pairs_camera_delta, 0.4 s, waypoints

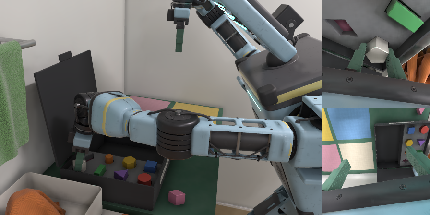R 60 -214 964, -6 92 40, -6 40 -92, 110. L -261 176 904, -25 90 37, 9 40 -91, 39. Base. Camera 629, 6 -91 -40

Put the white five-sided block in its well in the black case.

L: position x=-1 y=+8 z=+4 rotation rx=+0.0 ry=+0.2 rz=+0.1 grip=-13 | base forward=+0 left=+0 turn_left=+0.0
